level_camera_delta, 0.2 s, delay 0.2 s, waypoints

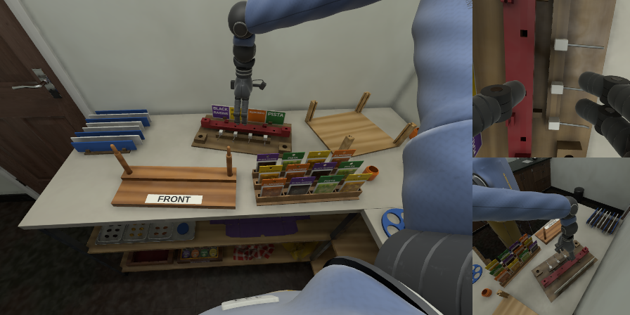R 27 500 707, 0 100 -2, -18 -2 -98, 52, tips 0 -38 177, 15 36 178, -15 37 178. Base. Camera 635, 0 74 68, 100 0 0

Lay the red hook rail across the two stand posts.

R510546546499500500501t500500500i500500500m500500500 B500500500
